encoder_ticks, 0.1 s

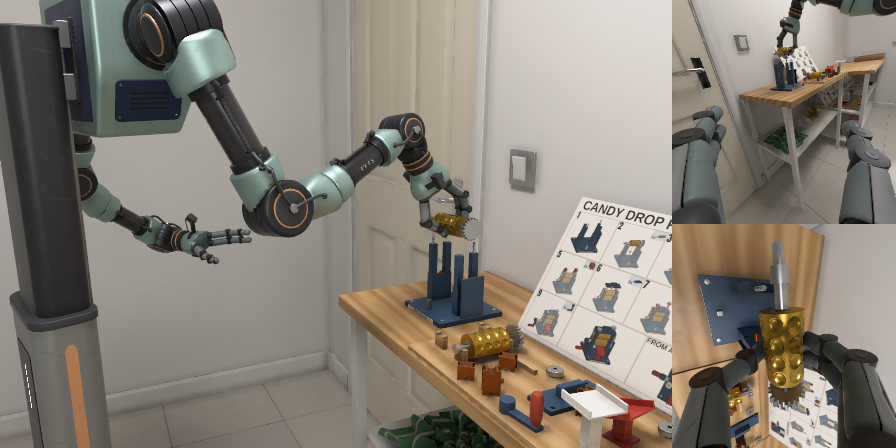R joints 17 10 99 1 -85 11, 613 -323 1054, 51 -14 -85, 84 -15 53, 37, tips 0 -27 145, 12 27 147, -12 27 147. L joints -12 24 64 -54 79 132, 374 225 931, 44 -90 -2, -88 -43 -19, 126, tips 0 75 145, 12 -74 147, -12 -74 147. Torso joints 886. Base. Camera -316 -1098 1339, 60 76 -23, 78 -62 -2
2246,2160,3172,2062,1081,2170,37,0,-27,145,12,27,147,-12,27,147,1908,2320,2772,1438,2944,3552,126,0,75,145,12,-74,147,-12,-74,147,886,0,0,2048

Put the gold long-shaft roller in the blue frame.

2238,2139,3144,2032,1147,2224,22,0,5,131,12,-1,137,-12,-1,137,1908,2321,2772,1439,2945,3551,126,0,75,145,12,-74,147,-12,-74,147,886,0,0,2048
